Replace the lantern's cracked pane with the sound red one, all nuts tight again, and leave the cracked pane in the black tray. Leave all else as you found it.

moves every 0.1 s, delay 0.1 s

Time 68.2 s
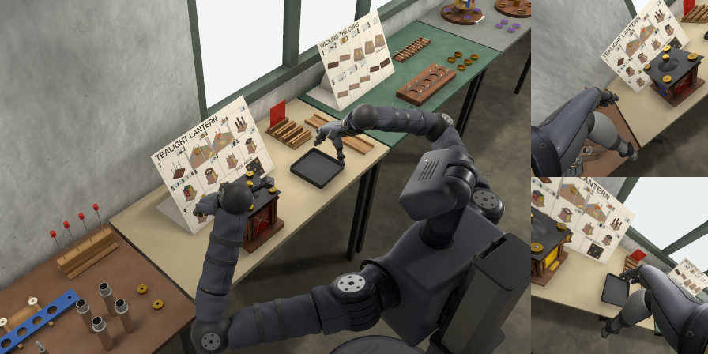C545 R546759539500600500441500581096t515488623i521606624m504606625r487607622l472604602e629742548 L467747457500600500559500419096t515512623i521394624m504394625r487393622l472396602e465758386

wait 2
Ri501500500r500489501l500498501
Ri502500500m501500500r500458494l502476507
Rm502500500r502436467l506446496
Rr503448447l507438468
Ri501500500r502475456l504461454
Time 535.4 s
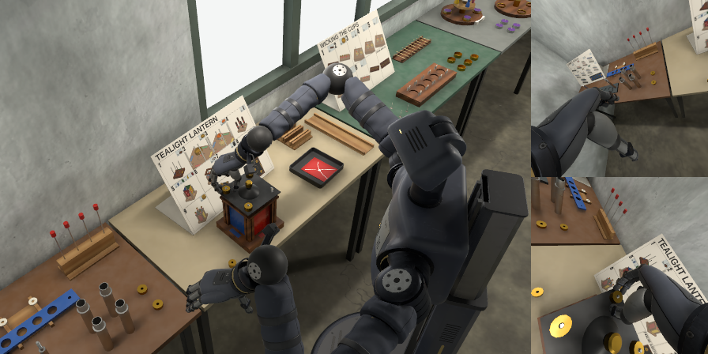C545 R466775516501600501400501501026t515526624i524567625m506568625r490540565l478539559e551709566 L472734391500600500597500474096t515512623i521394624m504394625r487393622l472396602e515745334

R499500501499464500500
R499500501499464500500e499529507
R499500500499463500500e493540504
R500501501500461500500e486546498
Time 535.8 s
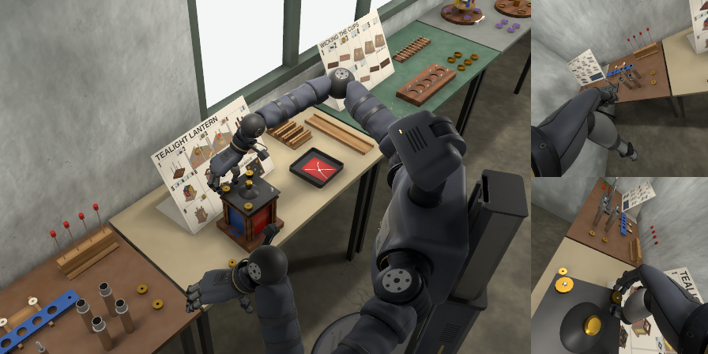C545 R465774516500600501415500448026t515526624i524567625m506568625r490541566l478539560e553718570 L472734390500600500597500474096t515512623i521394624m504394625r487393622l472396602e515745334

R500501501500456500500e479543489
R500501501500454500500
R500500499500460500500
R500499499500471500500
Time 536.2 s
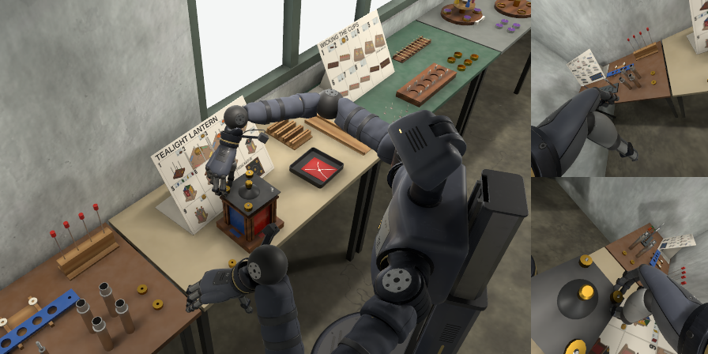C545 R465775516500600500462500408026t515526624i524567625m506568625r490541566l478539560e545734566 L472734391500600500597500474096t515512623i521394624m504394625r487393622l472396602e515745334

R500499500500485500500
hold
hold
R500500500
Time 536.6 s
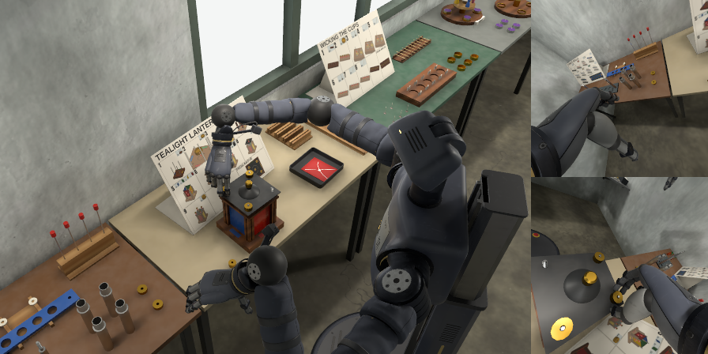C545 R465774516500600500488500401026t515526624i524567625m506568625r490541566l478539560e540736561 L472734391500600500597500474096t515512623i521394624m504394625r487393622l472396602e515745334

Rt500504500i500495500m500495500
hold
R500500500500501500500t500504500i500495500m500495500
R500500500500502500500t500504500i499500500
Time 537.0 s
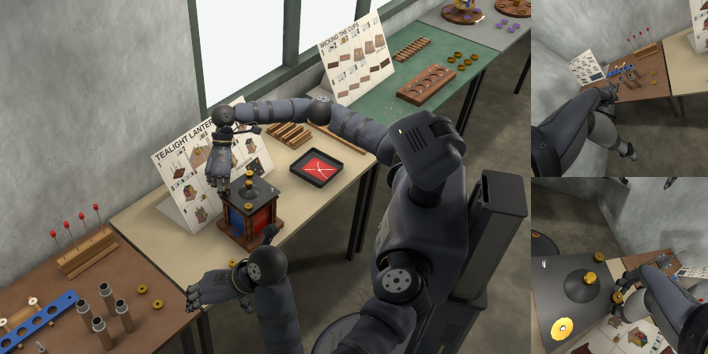C545 R465775516500600500488500401021t515529624i524565626m506565625r490541566l478539560e540736561 L472734391500600500597500474096t515512623i521394624m504394625r487393622l472396602e515745334

R500500501500503500500t500502499i499498499m500499499
R500500501500504500500t501507498i499495498m500497498r500500498l501500498
R501500500500508500500t501509497i499493498m500495498r500500497
R501500501500516500500t501507498i499494499m500496499l501501497
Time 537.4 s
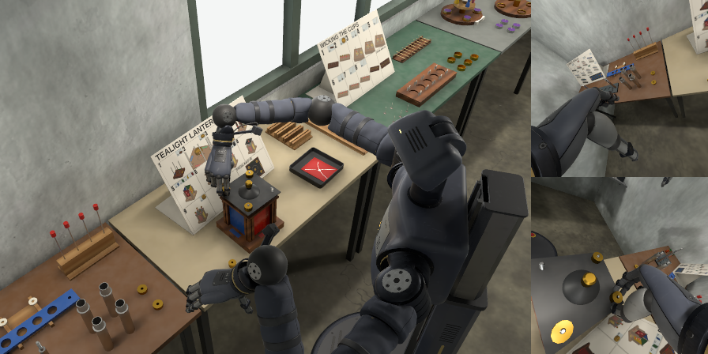C545 R465775516500600500484500401019t515530624i524564625m506564625r490541566l479539559e540736562 L472734391500600500597500474096t515512623i521394624m504394625r487393622l472396602e515745334

R500500501500525500500i499495499r500500497l501500497e516495516
R500500501501536500500r500500497
R500500501501543500500t502509498i499494498m500495498l500500498
R500500501500544501500t502510497r500500497l500500498e520482514
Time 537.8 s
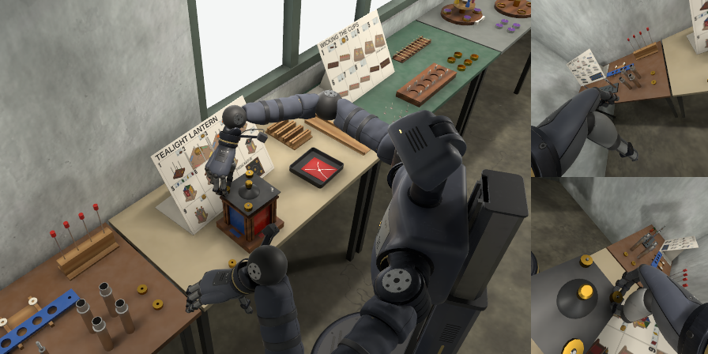C545 R465775516501600501450501414018t514531624i524563625m506563625r490540562l479539556e547734568 L472734391500600500597500474096t515512623i521394624m504394625r487393622l472396602e515745334

R500500501500543501500t502511497i499493498l500500498
R501500500500542501500r500501497l500501498
R500500500499542500500l500501498e498493498
R500500500499543500500r500501498
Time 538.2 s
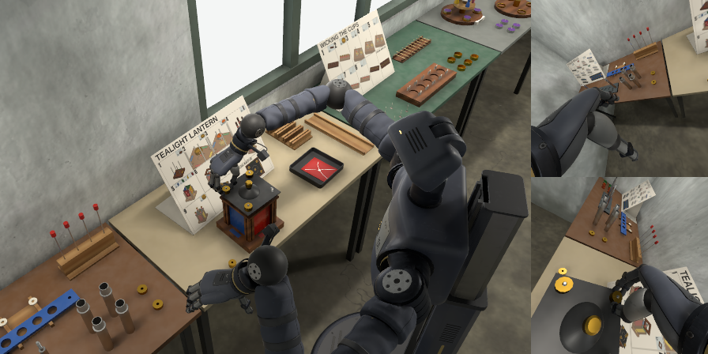C545 R465775516500600501411501454017t515531624i524563625m506563625r490540559l479539554e553726572 L472734390500600500597500474096t515512623i521394624m504394625r487393622l472396602e515745334

R500500500500547500500
R500500500501551500500r499501499l500501499e476488479
R499500500501553500500
R499500501500554500500
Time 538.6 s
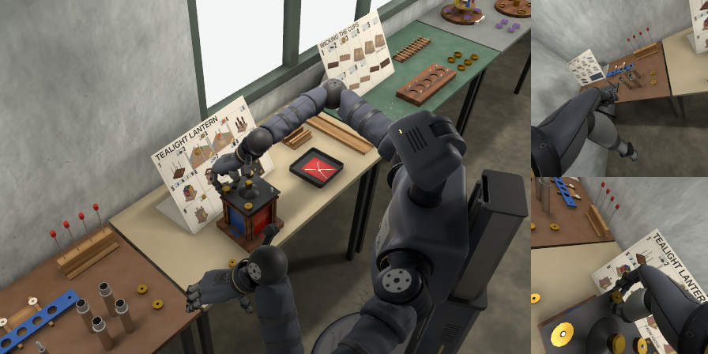C545 R466775516500600500404500528017t515531624i524563625m506562625r490541557l479540552e547723567 L472734391500600500597500474096t515512623i521394624m504394625r487393622l472396602e515745334

R499500501500554500500t501511497r500501499l500501499e467495463
R500500501500554500500e469492460
R500501500501554500500e473483456
R500501500500554499500e477474452
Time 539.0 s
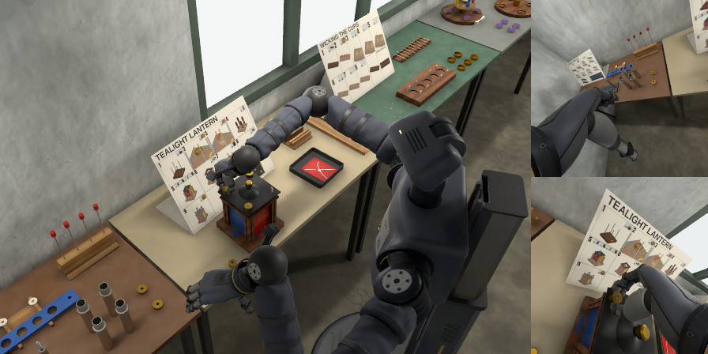C545 R465775516500600500453500588017t515530624i524562625m506562625r490543556l478542551e533721552 L472734390500600500597500474096t515512623i521394624m504394625r487393622l472396602e515745334

R500500501500554499500e481477452
R500500501500553500500e483492457
R500500501500545500500e487502467
R500500501500535500500
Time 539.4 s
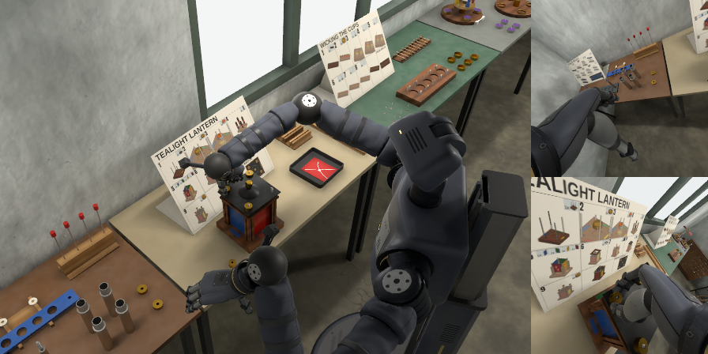C545 R465775515500600501521499598017t514530624i524562625m506562625r490543556l478542550e524713532 L472734390500600500597500474096t515512623i521394624m504394625r487393622l472396602e515745334

R501500501500520500500
R501500501499508500500
hold
Rt504513497i499496499
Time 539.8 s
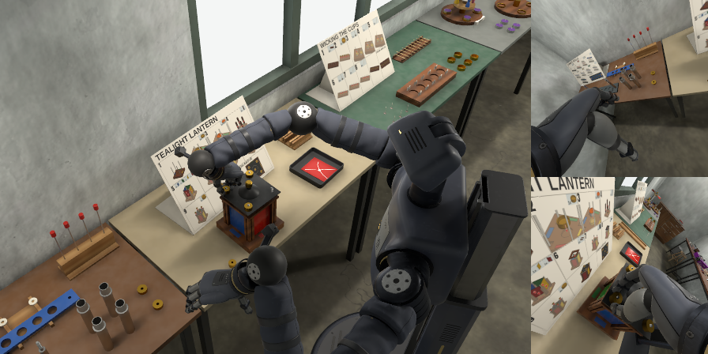C545 R465775515500600501561499580017t514530624i524562625m506562625r490543556l478542550e522716526 L472734390500600500597500474096t515512623i521394624m504394625r487393622l472396602e515745334

Rt503511497m500497499
R501500501499497500500t501505499i500498500m500499500
R500500502499493500500t499500500i500500499m500501500
R500500502499485500500t499498500i500502500m500502500
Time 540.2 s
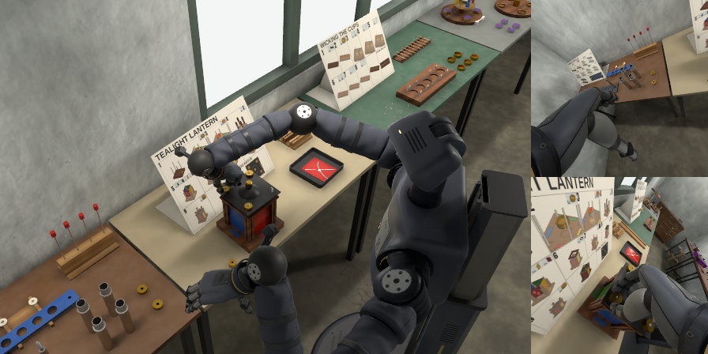C545 R465775515500600501560499580018t514530624i524562625m506562625r490543556l478542550e522715526 L472734390500600500597500474096t515512623i521394624m504394625r487393622l472396602e515745334

R500501501500475500500t499497500i500503500m500504500e508487512
R501501500500463500500i500503500
R501500500499453499500i500502500
R500499500499448499500e521483532
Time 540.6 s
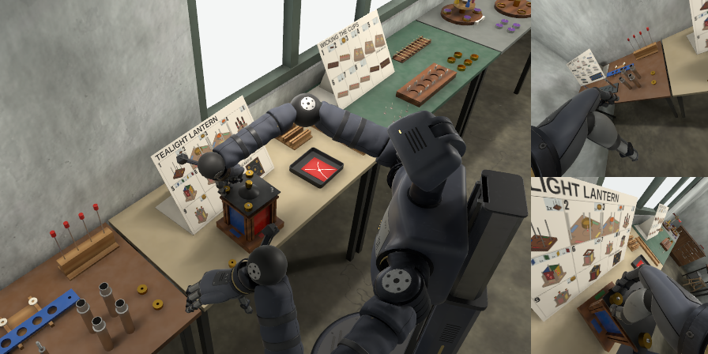C545 R465775516500600501528499596024t513526624i524565625m506565625r490543556l478542550e525711532 L472734391500600500597500474096t515512623i521394624m504394625r487393622l472396602e515745334

R500499501500447500500
R501500500500447500500e526490537
R500500499499447500500t501500500i500502500m500501500r500499502l501498502
R500500500499447500500r500499504l500499503e530502539
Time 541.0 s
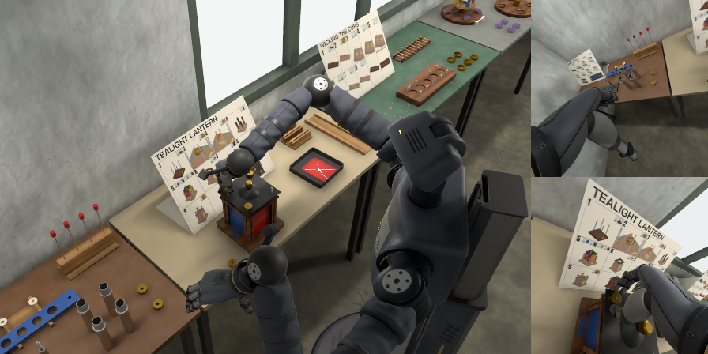C545 R465775516500600501451500587025t513526624i524566625m506566625r490543556l478542550e535705547 L472734391500600500597500474096t515512623i521394624m504394625r487393622l472396602e515745334

R500500501499448500500m500502500r500497505l501498506
R500500501499449500500t501500500r500499506l500500504e529511534
R500500500499451500500l500499502
R500499500499455501500r500500504l500500502
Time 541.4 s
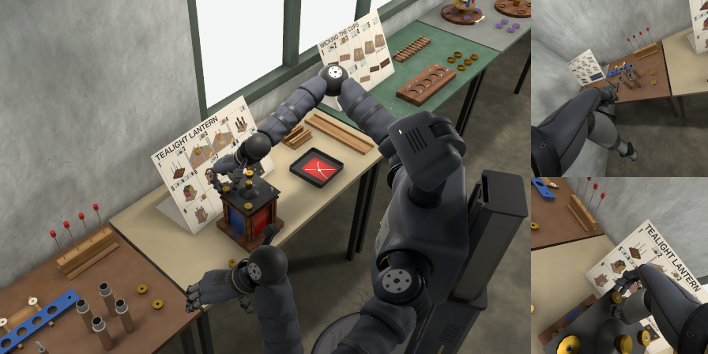C545 R466775516501600501404501527027t514526624i524568625m506568625r490540561l478540556e547707562 L472734391500600500597500474096t515512623i521394624m504394625r487393622l472396602e515745334

R499500501499460501500r500500502
R499500502499463500500r500500502
R499500501499463499500l500500502
R499500500499462500500r500500501e494533504
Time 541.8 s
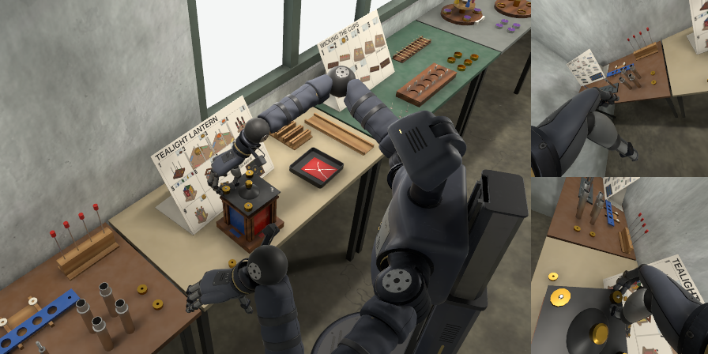C545 R466775516500600501406500466027t515526624i524568625m506568625r490540565l478540558e553715570 L472734391500600500597500474096t515512623i521394624m504394625r487393622l472396602e515745334

R499500501500462500500e490543501
R500501502500458500500l501499501e481545492
R500501501500453500500
R500501500499457500500
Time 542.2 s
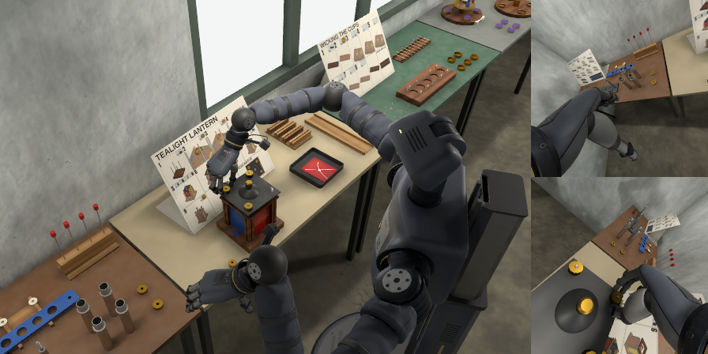C545 R465775516500600501440501420027t515526624i524568625m506568625r490540566l478539559e549731569 L472734391500600500597500474096t515512623i521394624m504394625r487393622l472396602e515745334

R500499499500466500500
R501500499500479500500
hold
R500500501
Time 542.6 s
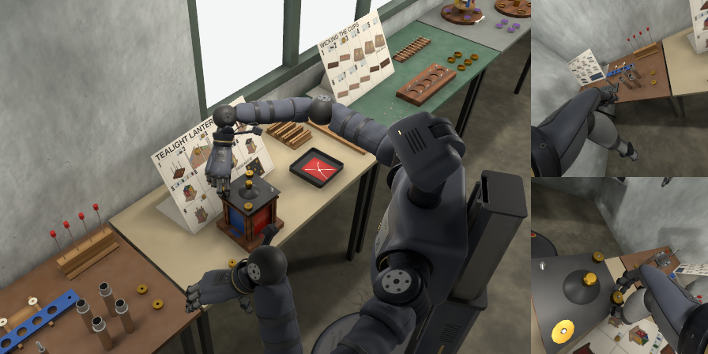C545 R465775516500600500487500401027t515526624i524568625m506568625r490540566l479539560e540735562 L472734390500600500597500474096t515512623i521394624m504394625r487393622l472396602e515745334

hold
Rt500502500i500498500m500498500
Rt500505500i500496500m500496500
R500500500501501500500i500496500m500496500
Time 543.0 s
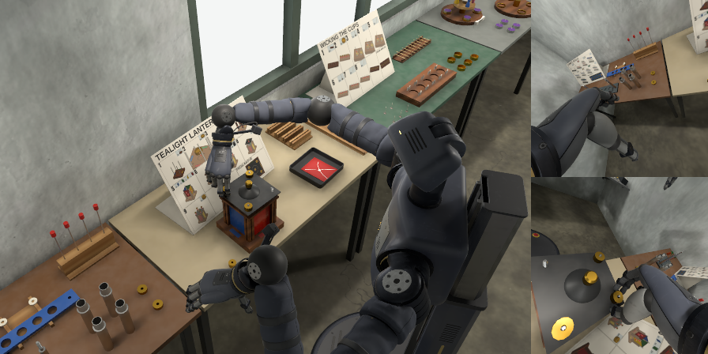C545 R465775516500600500488500401027t515526624i524567625m506568625r490540566l479539560e540735561 L472734391500600500597500474096t515512623i521394624m504394625r487393622l472396602e515745334

R500500500501502500500t500504500i500495500m500496500
R500500501500502500500t500504500i500495500m500501500
R500500501500503500500t500501500i499500500m500499500
R500500501500506500500t501506498i499498499m500497499r500500499l500500499
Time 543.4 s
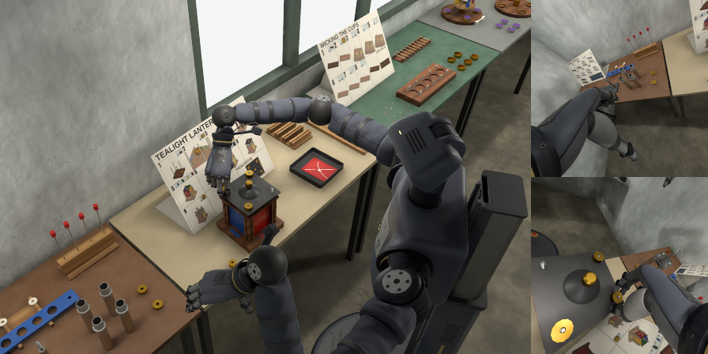C545 R465775516500600500486500401019t515530625i524563626m506565625r490540566l479539560e540735562 L472734390500600500597500474096t515512623i521394624m504394625r487393622l472396602e515745334

R500500500500513500500t501508497i499497498m500494498r500500497l501500497
R500500500500521500500i499496499
R500500501500531500500i499495499r500500497
R500500501500541500500t501508498r500500497l501500497
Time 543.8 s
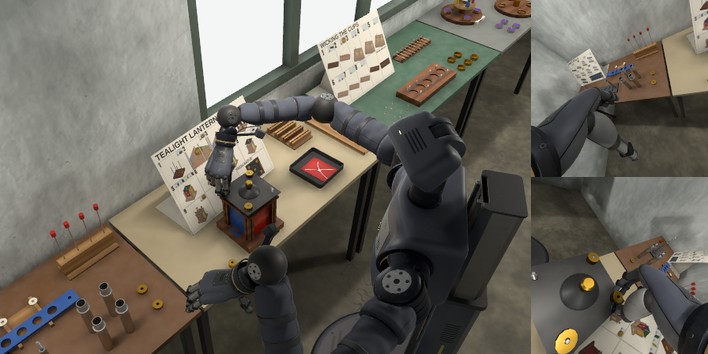C545 R465775516500600501472501404018t515531624i524563625m507565625r490540564l479539558e544735565 L472734391500600500597500474096t515512623i521394624m504394625r487393622l472396602e515745334

R500500501500544501500m499494498e521485516
R500500501500543501500t500510498i499494498r500500497
R500500501500542501500t500511497i499493498m499493498r500500497l500500498
R499500501500542500500l500500498
